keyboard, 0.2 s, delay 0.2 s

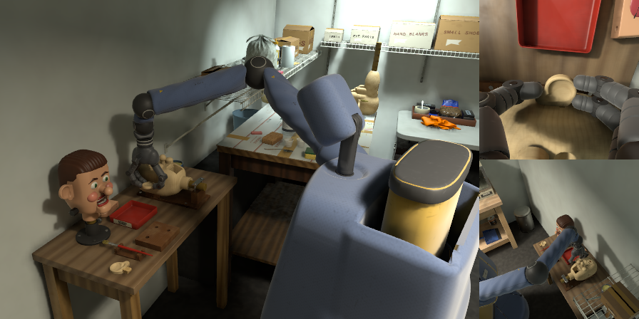R -342 737 1370, 0 100 0, -93 0 36, 40, tips 0 -34 160, 15 28 160, -15 29 160. Base. Camera 813, 1 41 91, 100 -3 0

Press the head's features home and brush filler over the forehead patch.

> a1 s3 z2 thumb 0 -5 3 index 0 3 0 middle 0 3 0 B 0 0 -0.1
